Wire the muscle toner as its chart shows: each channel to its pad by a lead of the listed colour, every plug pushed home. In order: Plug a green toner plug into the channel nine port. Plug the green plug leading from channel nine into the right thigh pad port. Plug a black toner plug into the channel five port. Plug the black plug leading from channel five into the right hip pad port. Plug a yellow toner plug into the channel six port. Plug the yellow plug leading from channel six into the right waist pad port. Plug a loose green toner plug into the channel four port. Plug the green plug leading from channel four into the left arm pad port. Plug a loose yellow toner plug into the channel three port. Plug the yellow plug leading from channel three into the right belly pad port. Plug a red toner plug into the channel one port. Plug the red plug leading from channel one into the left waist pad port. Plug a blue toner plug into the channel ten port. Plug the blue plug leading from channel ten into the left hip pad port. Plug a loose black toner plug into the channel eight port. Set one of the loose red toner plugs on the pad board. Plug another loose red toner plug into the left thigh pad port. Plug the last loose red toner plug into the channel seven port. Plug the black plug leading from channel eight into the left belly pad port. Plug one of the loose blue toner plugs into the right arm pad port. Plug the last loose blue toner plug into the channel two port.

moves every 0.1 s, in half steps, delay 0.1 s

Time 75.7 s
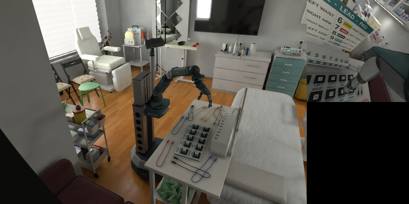C530 R586678558500600500553500415096t515488623i521606624m504606625e525665648

hold
Rm500498500
Ri498500500m500481499
Ri496500500m500456485
Ri495500500m501446462
Rm502460457
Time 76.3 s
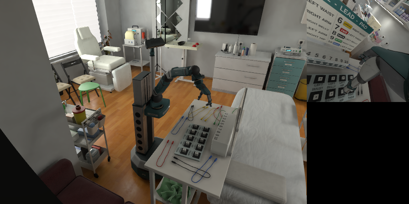C530 R586678558500600500553500415080t515488623i517606624m504560608e525665649

Ri498500500m502483470
Rm501496488
Rm500499494
Rm500500495
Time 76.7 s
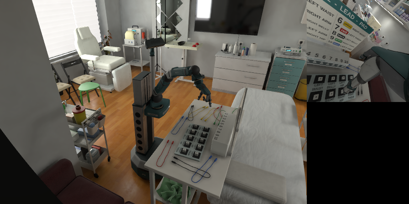C530 R586678558500600500553500415071t515488623i516605624m506543578e525665649

R500498500
R500492500e500492500
R500484500e500482500
R500476500e499472502
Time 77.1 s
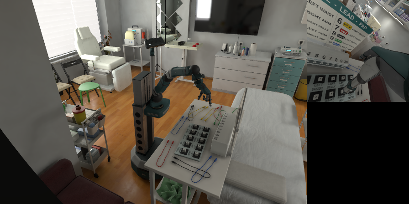C530 R586676558500600500553500415071t515488623i516605624m506544574e525664648

R500468500e500466500
R500460500e500460500
R500454500e501460498
R500448500e505462494
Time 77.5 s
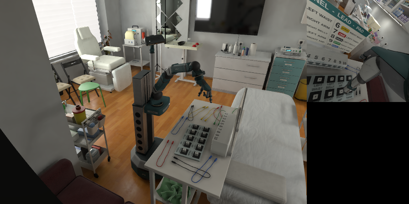C530 R586667558500600500553500415071t515488623i516606624m506544574e525656648

R500450500e504462495
R500454500e502460497
R500456500e501460498
R500458500e500458500
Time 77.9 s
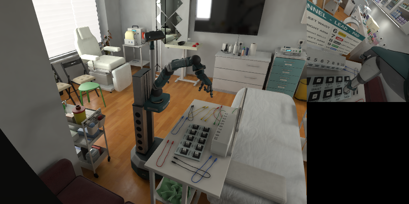C530 R586657558500600500553500415071t515488623i516606624m506544574e526648647

R500458500e500458500
R500460500e499458502
R500458500e500458500
R500458500e499456502
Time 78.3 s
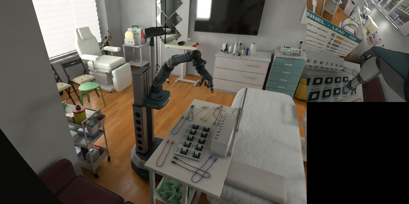C530 R586648558500600500553500415071t515488623i516606624m506544574e526639647

R500456500e500456500
R500458500e499456502
R500456500e500458500
R500458500e500458500
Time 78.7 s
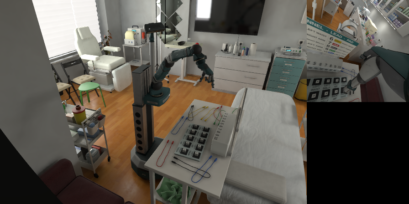C530 R586639558500600500553500415071t515488623i516606624m506544574e526629647

R500460500e499458502
R500458500e500458500
R500458500e499456502
R500458500e500456500
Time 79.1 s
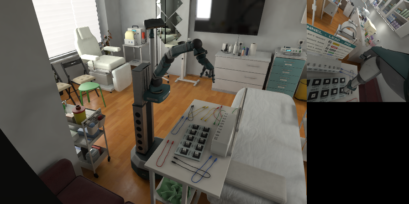C530 R586630558500600500553500415071t515488623i516606624m506544574e526620647

R500456500e500458500
R500456500e501458498
R500458500e500458500
R500458500e499458502
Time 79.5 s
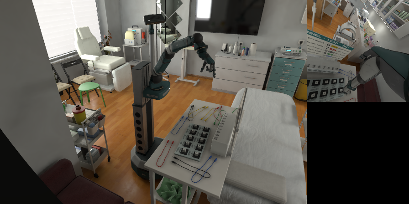C530 R586621558500600500553500415071t515488623i516606624m506544574e526611647

R500456500e500458500
R500458500e500458500
R500460500e499456502
R500460500e499456502
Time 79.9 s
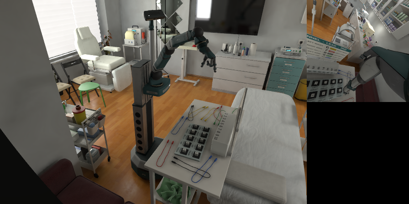C530 R586612558500600500553500415071t515488623i516606624m506544574e526602647

R500456500e500458500
R500458500e499456502
R500466500e495452506
R500472500e494454508
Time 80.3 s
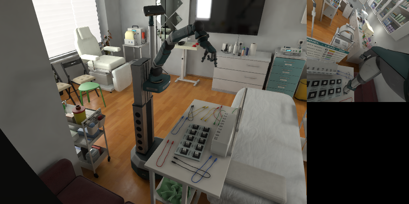C530 R586603558500600500553500415071t515488623i516606624m506544574e526592648

R500480500e496470505
R500490500e499486502
hold
hold
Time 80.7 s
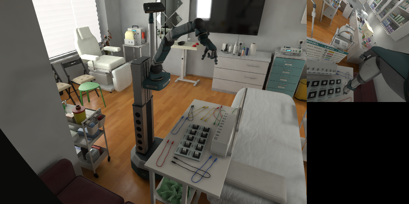C530 R586601558500600500553500415071t515488623i516606624m506544574e525588649

hold
hold
R510524507499496502500t500510501i500490501
R520552517499492502500t500512501i500489501
R528578526498488503500t500513500i500487499
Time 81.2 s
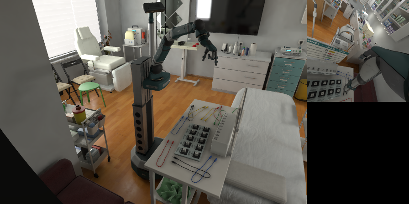C530 R588606560499600500555500417058t515496624i516596625m506544574e524586652

R535594531495484504500t500510496i499487489
R538604533495482504500t500511490i500485483
R538606533495482504500t501512484i501489486
R538606536495482504500t501510486i502490493
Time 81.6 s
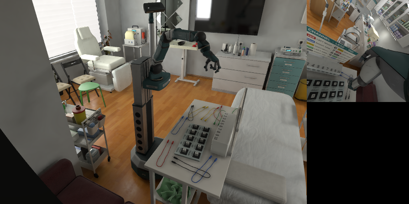C530 R595628566496600496565499424034t516512615i516578609m506544574e522582659

R537606537495482504500t501512492i502490498
R537608537496484505500t500510497i501489500
R537608537498484503500t501512499i500495500
R537608537495482504500t501505500i500500499
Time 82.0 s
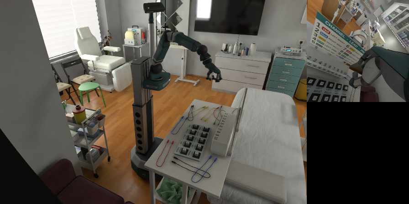C530 R602651574494600492574499433015t517525607i517566608m506543574e525583660

R536606539495482504500t500497500i501498499m500500499
R535606541495482504500t500498500i500497500m500500501
R535606541496484502500t500501500
R532608541496484502500t500504500m500500501
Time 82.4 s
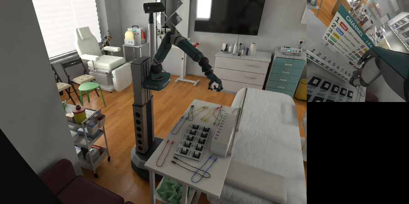C530 R610674581493599487583499444013t517526607i518564608m506543574e531586658

R532608541493482502500t500501500
R531608543493482502500t500502499i500497499m500500499
R531606543495482504500t500502500i500499500
R531606543495482504500t500502499i500498499
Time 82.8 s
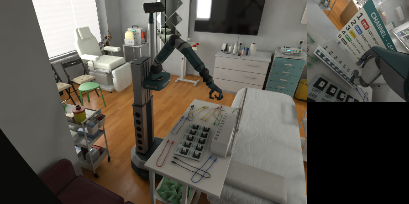C530 R616697590492598482589499455009t517529606i518563607m506543574e540592654

R531608543494484501500t500501500i500501500
R530608544494484501500m500500501
R527608545493482502500
R527608545493482502500
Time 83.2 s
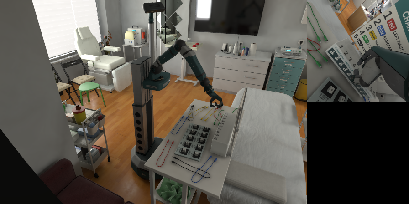C530 R622721598493597477594499467008t517530606i518564607m506543574e551602651

R526608546494484501500
R526608546494484501500
R524604545493484502500
R519594539496486502500
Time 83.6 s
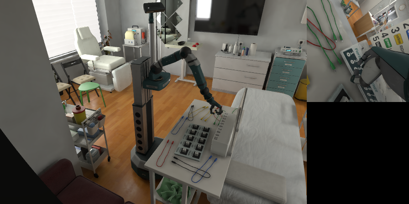C530 R627744607494596472598500479008t517530606i518564607m506543575e563617649

R515582531496488502500
R509564519
R504546508
R500524503
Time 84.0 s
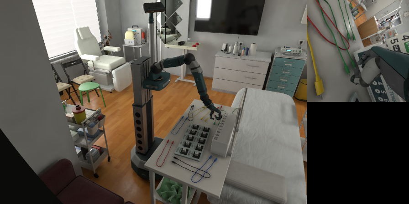C530 R629758611495595470599500484008t517530606i518564607m506543575e568628648

hold
hold
hold
R500500500
R500512500497498500500
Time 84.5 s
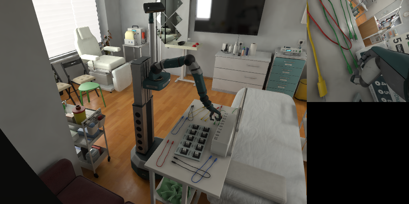C530 R629759611495595470599500484008t517530606i518564607m506543575e569629648

R497530500493492500500
R497540500492492501500
R499540502
R499528502497498500500t500501500i500499500
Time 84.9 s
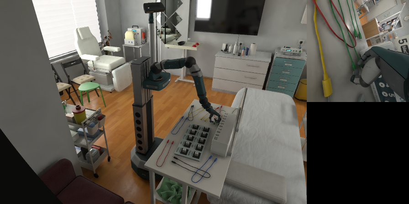C530 R629766611496594466599500489008t517530606i518564607m506543575e571635647

R500514500t500503499i500497499m500500498
R499506502500500500500t501501500i500500501m500501500
Rt501502499i500498500m500500499
Rt501504499i501497500m500500497
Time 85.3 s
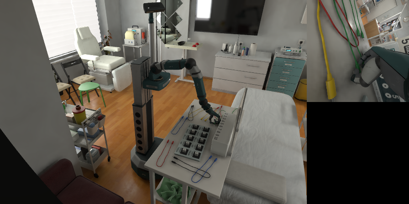C530 R629767611497594466599499489006t517532605i518562606m506544574e571636647

Rt501505499i501496499
R497504500493492502500m500500497
R497504500480478503500t500503499i500497499m500500497
R497504500466468499500i500497500m500500497
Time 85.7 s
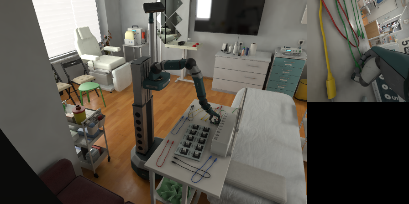C530 R629767611499591460600500496001t518535605i519560606m506543569e571637647

R496504502455462497500t500503499m500500497
R496504502449462495500i500497500m500500497
R496504502449466492500t500502500m500500497
R499504502460476493500t500501500i500499500m500500499
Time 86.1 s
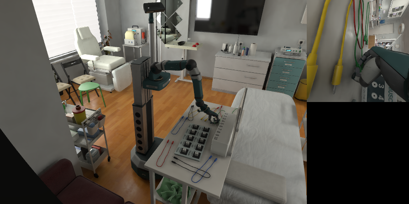C530 R630766611517572433597499523001t518536605i518560606m506543565e573641648

R500504500480488497500t500500499i500500499m500500502
R498504499t501500501i500500501m500500509
Rt501503500i500498500m500500506
Rt501505499i501496499m500501500
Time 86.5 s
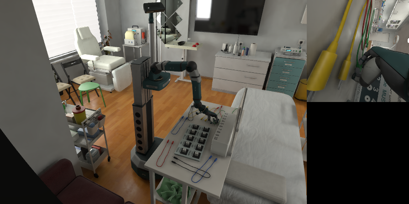C530 R630766611521565427596500528001t517536605i518560607m506543572e574643648

Rm500500497
Rm500500497
Rm500500497
R498496499
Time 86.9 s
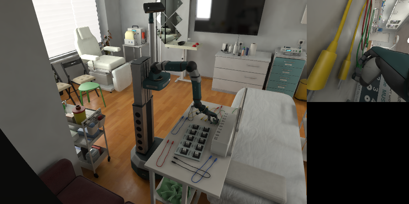C530 R630766610521565427596500528001t517536605i519560606m507544568e574643648

R498480499m500500497
R500464500t501503499i500496499m500500497
R500458500t501501499i500498500
R500468500t500501499i500499500m500501500
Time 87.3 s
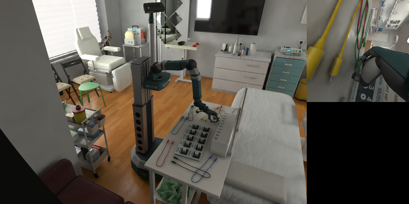C530 R630760611521566427596500528001t518536606i518559607m507544564e572637649

R501484498
Rm500500502
R498500499
hold
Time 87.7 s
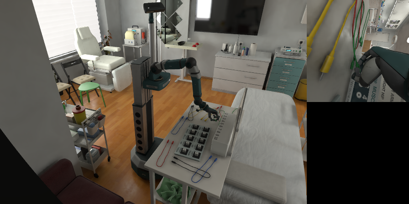C530 R630758610521566427596500528001t518535605i518560607m507544566e572635649

hold
R500520500
R500538500
R500542500
R500534500t500501500
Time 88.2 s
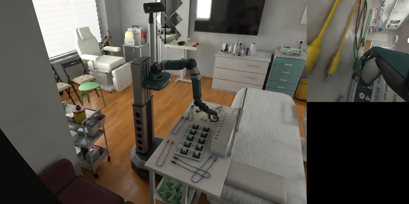C530 R630763610521566427596500528001t518535605i518560607m507544566e573641648

R499520502i500499500
Rt500499500i500501500
Rt501497501i500503500
hold
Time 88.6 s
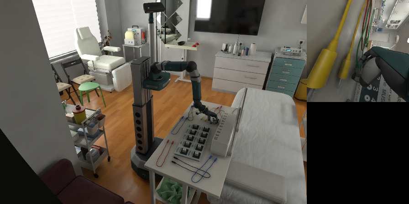C530 R630766610521565427596500528002t517535605i518560607m507544566e574643648

Rt501498500
R500504500
R500506497
R500506493500502500500t501499500
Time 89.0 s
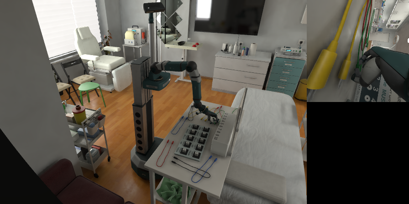C530 R630766610521565427596500528004t517533605i518562606m507544566e574643648

Ri499502502
hold
Rt500503502i499498502m500500508
Ri500497502
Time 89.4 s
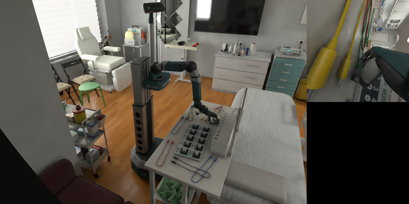C530 R630766610521565427596499527004t518533604i518562606m507544566e573644648

Rt500500502i500496501
Rt501499500i500500499
Rt501502499i500499499m500500498
Rt501504498i500497498m500500497
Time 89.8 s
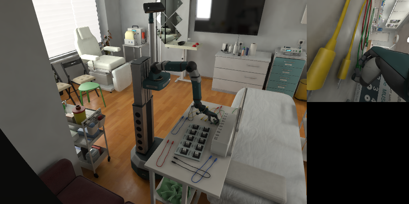C530 R630766610521565427596499527002t517534606i518560607m507544574e573643648

Rm500500497
Ri501496499m500500497
R498502499t501504499m500500497
R497488500
